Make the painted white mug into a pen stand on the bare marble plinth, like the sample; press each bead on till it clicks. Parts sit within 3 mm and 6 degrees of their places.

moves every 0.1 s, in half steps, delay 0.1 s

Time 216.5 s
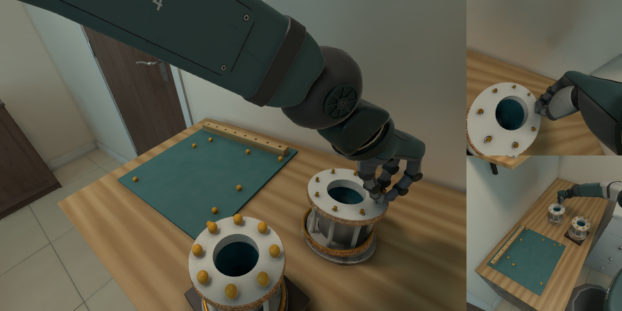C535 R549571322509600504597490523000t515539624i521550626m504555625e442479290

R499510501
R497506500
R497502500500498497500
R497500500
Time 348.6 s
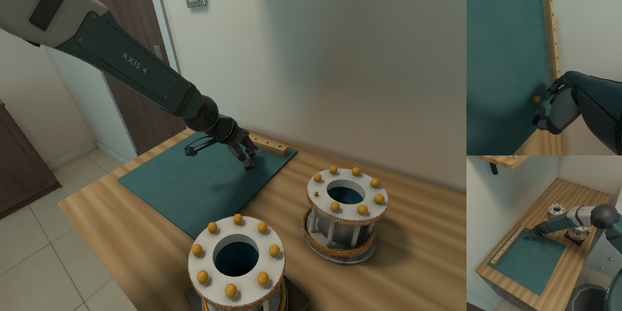C535 R501600385543588482521510597010t518530606i518565608m507543574e430487323

R500500497505516511500
R500500497505516511500
R500500497505516511500
R500500497507516510500
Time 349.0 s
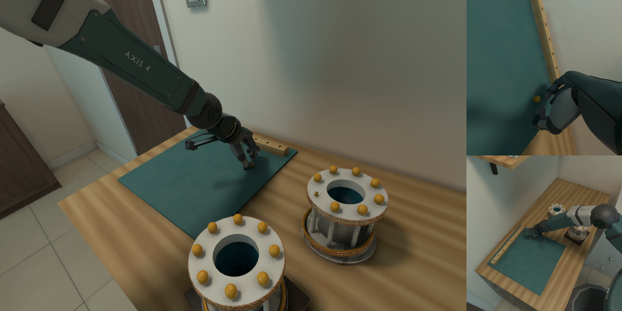C535 R501600385533593481532508594010t518530606i518565608m507543574e431487323

R500500497507516510500
R500500497507516510500
R501500499507516510500
R501500499507518510500
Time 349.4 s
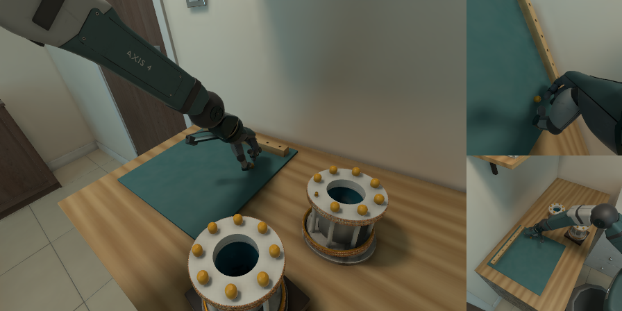C535 R501600384522596483544506589010t518530606i518565608m507543574e431488322

R500500497508518509500
R499500496508516509500
R500498497508516509500
R500500497508516509500
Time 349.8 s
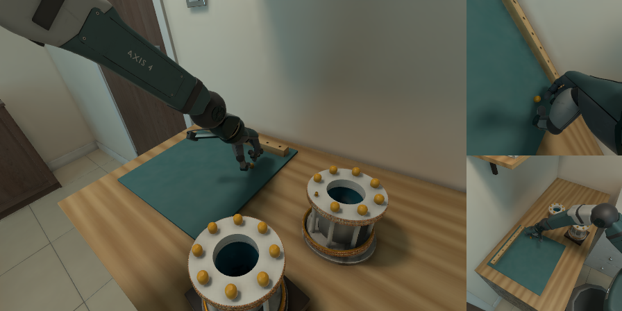C535 R500600384514598486555504583010t518530606i518565608m507543574e431487322

R500500497508518509500
R500500497511522509500
R500500497512522510500
R499500496511520509500
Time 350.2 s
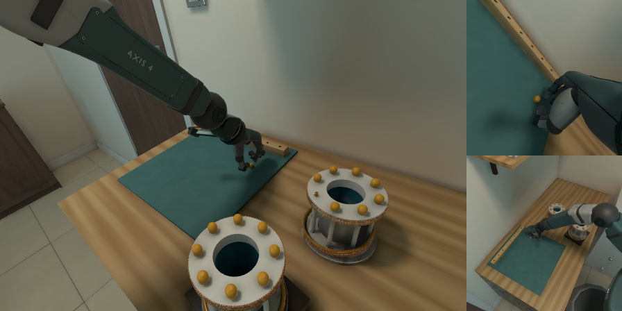C535 R500600384507599492566502575010t518530606i518565608m507543574e432487321

R500500497510518507500
R500498497508514506500
R500500497506510503500
R500500497504506502500
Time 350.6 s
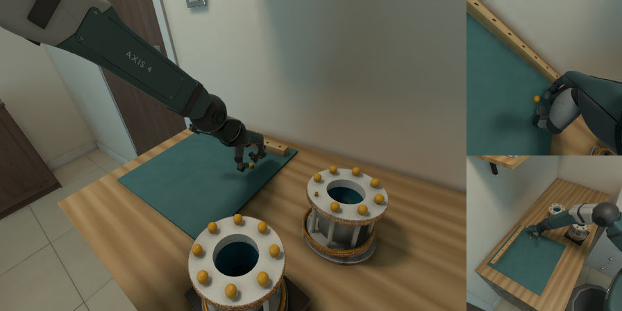C535 R500600383501600499575500566010t518530606i518565608m507543574e432487320

R500500500504504502500
hold
R500500500500500500500
hold
hold
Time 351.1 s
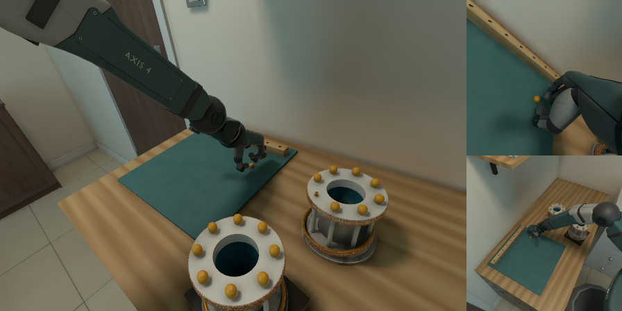C535 R500600383500600500576500565010t518530606i518565608m507543574e432487320

R500490503t500497500i500502499
R501484507501500499500
R501492513503498497500
R502508517503498497500
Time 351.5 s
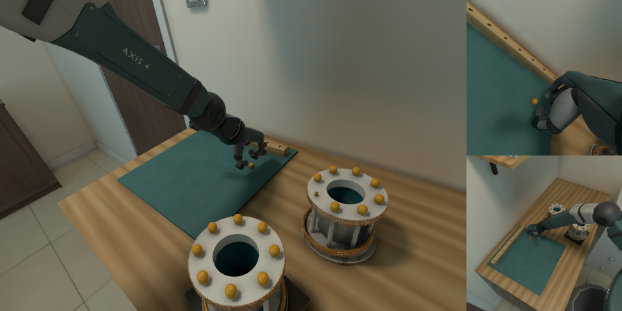C535 R500598384501600501576499565013t518527606i518567607m507543574e431486320

R502516514503498497500
R501516507
R499510501
hold
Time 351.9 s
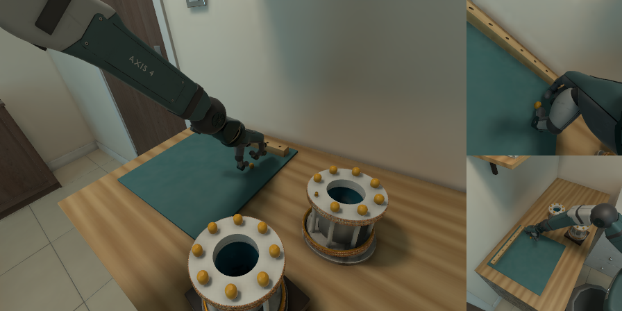C535 R500601387503600502575497566014t518527606i517567607m507543574e432488322

R500502500
hold
hold
hold
R501508501t500505500i500496500
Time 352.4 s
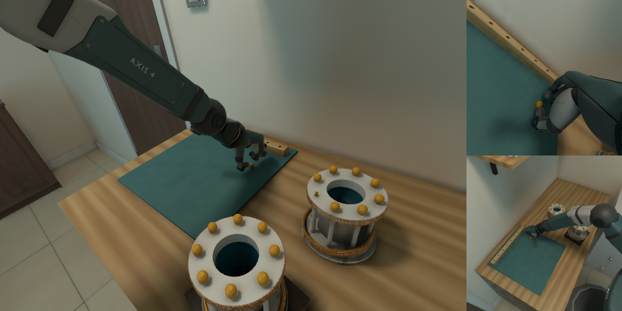C535 R500602387503600502575497566014t518527606i517567607m507543574e432489322

R501518504
R500520503i501496500
R500514500t500502500i501495500
R500506500
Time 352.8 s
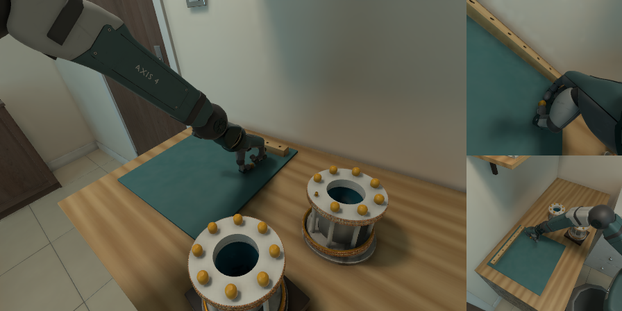C535 R500605387503600502575497566007t518531606i518563607m507543574e433491323

R500502500t500502500i500496500
Rt500502500i500496500
Rt500501500i499500500
Rt500500499i500499499m500500499
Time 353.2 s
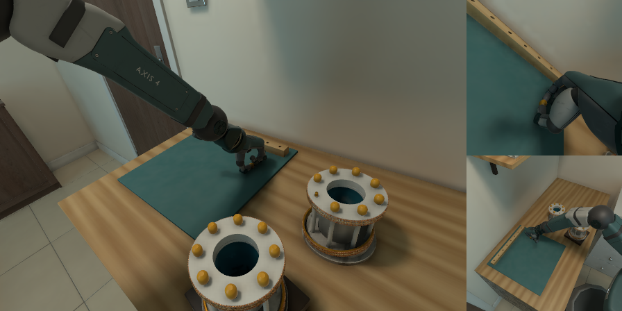C535 R500605387503600502575496566003t518533607i518559608m507543574e433491323

Rm500500497
Rt500501499i500497499
R501494499m500500497
R503476494m500500497
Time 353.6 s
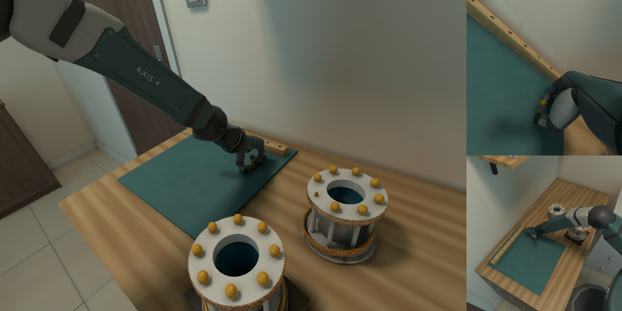C535 R500605387503600502575497566003t518533606i518558607m507544571e433491323

R506458486500502500500
R516444465500506500500
R526438443500510500500
R533440427500514500500
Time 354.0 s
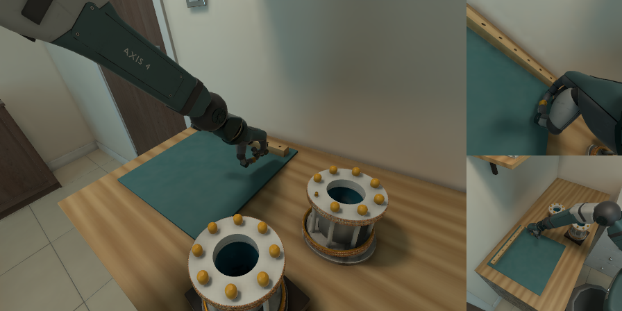C535 R503596382503600502577496564003t518533606i518558607m507544569e432486320

R537444420500516500500
R539450416500516500500
R539454413499516501500
R539454413499516501500
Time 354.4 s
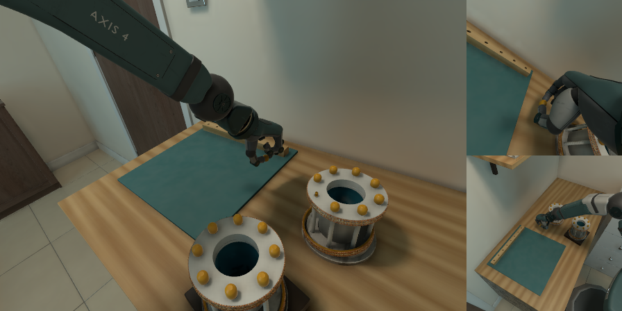C535 R510584365503600502584496554003t518533606i518558607m507544569e430476310

R542454413500516500500
R542454413500516500500
R539456413499516501500
R539460416499516501500
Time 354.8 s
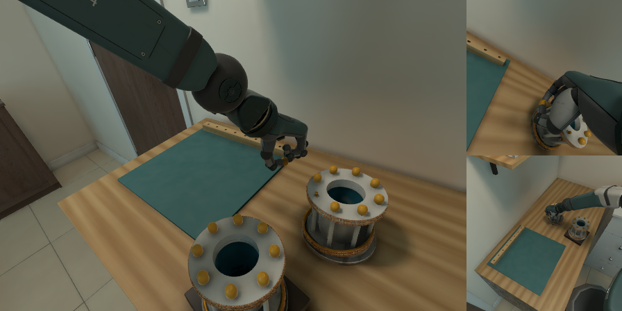C535 R519573344503600502591497542003t518533606i518558607m507544569e429469298

R537468420500514500500
R533482430499512499500
R526496443500510500500
R517510462500508500500
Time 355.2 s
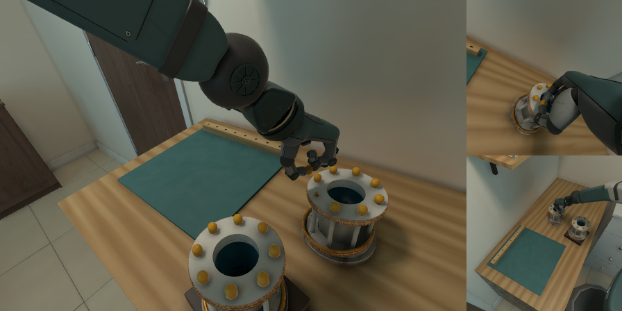C535 R525569331503600501594497534003t518533606i518558607m507544569e429467293

R509518480
R504514493
R502506496
hold
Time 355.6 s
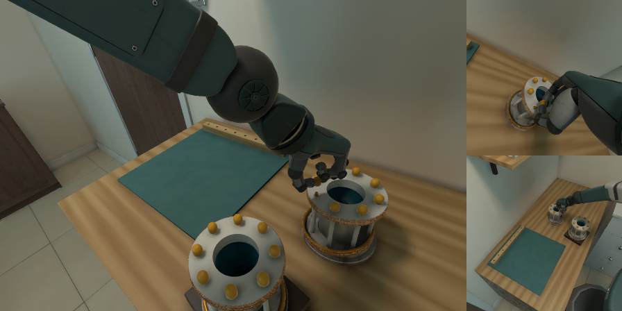C535 R527571328503600501595497532003t518533606i518558607m507544569e431468291

hold
hold
R501510501499500501500
R501518501498500504500
R501520501498500504500
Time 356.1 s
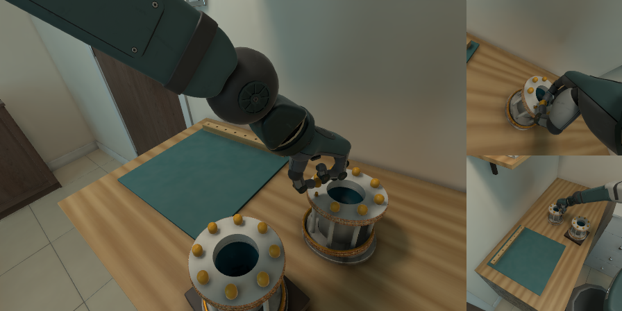C535 R527572327503600501595497532003t518533606i518558607m507544569e431468292

R500514500
R500510500
R500508500
R500510500
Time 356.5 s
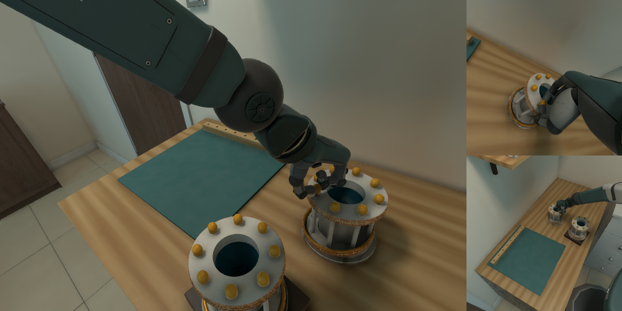C535 R527576327501600500595499532003t518533606i518558607m507544569e433470292

R500512500
hold
hold
hold
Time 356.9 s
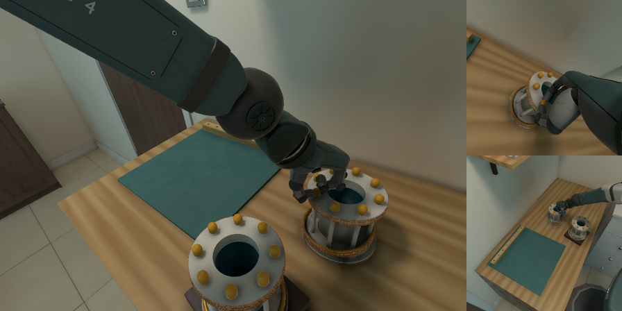C535 R527578327501600500595499532003t518533606i518558607m507544569e434471292

Rt500501500
R500498500i500499500
R500496500t500499500i500501500
R500494500t500496500i500503500
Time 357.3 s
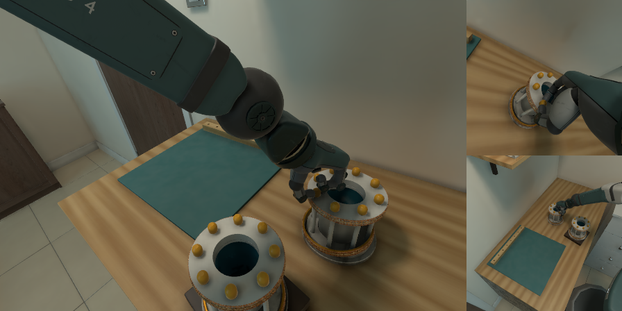C535 R527577327501600500595499532003t518533606i518558608m507544569e434471292

R500476500t500494500i500505499
R499460499t500493500i499508500m500500503
R499454499500500497500t500497500m500500504
R499462499503502494500m500500504
